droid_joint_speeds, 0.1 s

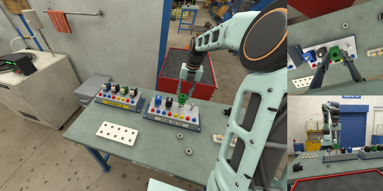R joints -2 25 9 93 -4 63 12, 530 78 180, 0 0 -100, 0 -100 0, 41. Torso joints 399. Base. Head 17 44. Camera -1 159 640, 69 21 -69, 29 -96 0

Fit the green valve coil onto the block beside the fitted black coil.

[0.00, 0.05, -0.01, 0.08, -0.01, -0.12, 0.01, 0.78, 0.000, 0.000, 0.000, 0.00, 0.00, 0.00]
